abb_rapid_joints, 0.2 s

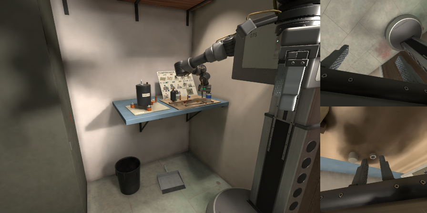R joints 60 47 123 108 60 -35 -112, -42 -719 35, -26 -37 -89, 81 -59 0, 27. L joints 136 44 -126 133 -67 22 -53, 401 300 283, 0 0 -100, -73 -69 0, 110. Torso joints 796. Base. Camera 716 525 356, -24 -93 -28, -97 25 -3
T_ROB_R: MoveAbsJ [59.5,47.4,123.0,108.2,60.5,-35.3,-111.6], vmax, fine, tool0;
T_ROB_R: g_MoveTo 26.6;
T_ROB_L: MoveAbsJ [135.7,43.6,-126.2,133.1,-66.6,21.6,-53.1], vmax, fine, tool0;
T_ROB_L: g_MoveTo 110.0;
Set_torso [795.7];
Set_base [0.0,0.0,0.0];

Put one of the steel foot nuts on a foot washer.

T_ROB_R: MoveAbsJ [58.6,46.8,124.5,107.4,58.9,-35.8,-110.0], vmax, fine, tool0;
Set_base [-0.1,0.0,0.0];
